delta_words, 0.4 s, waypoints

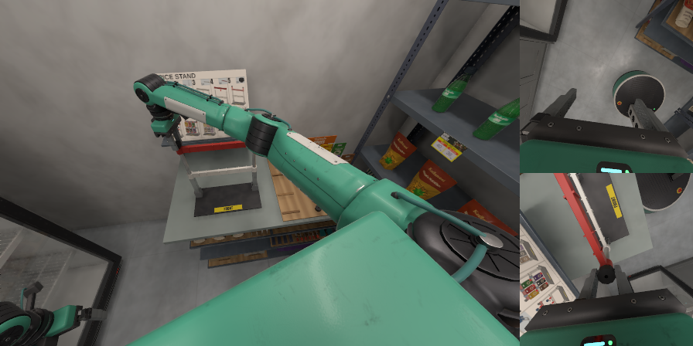R -321 435 528, 0 100 0, -8 0 -100, 31. L -517 666 -7, 0 100 0, 90 0 43, 110. Base. Head -26 49. Camera 1653, 0 75 66, 100 0 0

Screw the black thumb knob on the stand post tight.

R right 0 tipaway 0 open 15 L right 0 B500500500 E501500
